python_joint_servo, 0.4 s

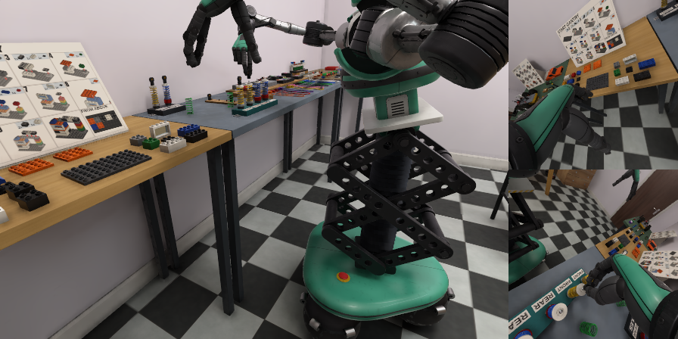R joints 110 50 -82 96 124 -79 -53, 501 -111 950, 0 0 -100, -17 99 0, 4, tips 15 37 124, 23 57 125, 6 56 125, -10 42 56, -22 42 51. L joints 120 114 -68 130 92 -89 27, 361 432 1021, -1 -1 -100, -98 -19 1, 96, tips 15 12 123, 21 -106 124, 4 -106 125, -13 -107 122, -28 -104 102. Torso joints 148. Base. Camera 139 951 1042, 29 -87 -41, -95 -30 -3
right.servo_j([1.911, 0.869, -1.425, 1.672, 2.164, -1.376, -0.926])
right.gripper.move(0.004)
right.move_thumb(0.015, 0.037, 0.124)
right.move_index(0.023, 0.057, 0.125)
right.move_middle(0.006, 0.056, 0.125)
right.move_ring(-0.010, 0.042, 0.056)
right.move_little(-0.022, 0.042, 0.051)
left.servo_j([2.089, 1.986, -1.187, 2.271, 1.608, -1.551, 0.475])
left.gripper.move(0.096)
left.move_thumb(0.015, 0.012, 0.123)
left.move_index(0.021, -0.106, 0.124)
left.move_middle(0.004, -0.106, 0.125)
left.move_ring(-0.013, -0.107, 0.122)
left.move_little(-0.028, -0.104, 0.102)
torso.move(0.148)
base.move(0.000, 0.000, 0.000)

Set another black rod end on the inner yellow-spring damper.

right.servo_j([1.903, 0.872, -1.427, 1.675, 2.159, -1.370, -0.930])
right.gripper.move(0.000)
right.move_thumb(0.016, 0.046, 0.122)
right.move_index(0.022, 0.053, 0.124)
right.move_middle(0.006, 0.053, 0.124)
right.move_ring(-0.010, 0.043, 0.056)
